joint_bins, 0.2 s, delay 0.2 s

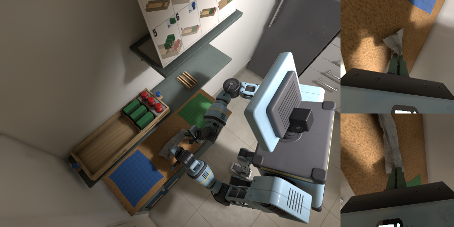R joints 105 7 -101 96 -146 83 24, 548 34 782, 64 -1 -77, 73 -27 62, 3. L joints 50 5 -11 106 14 -87 -94, 596 173 783, 58 -21 -79, 74 -25 62, 3. Torso joints 366. Base. Camera 415 451 1978, 22 -38 -90, -90 -43 -4

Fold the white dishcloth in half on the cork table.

124 125 122 130 118 133 135 5 116 130 129 135 129 140 127 14 128 128 128 128
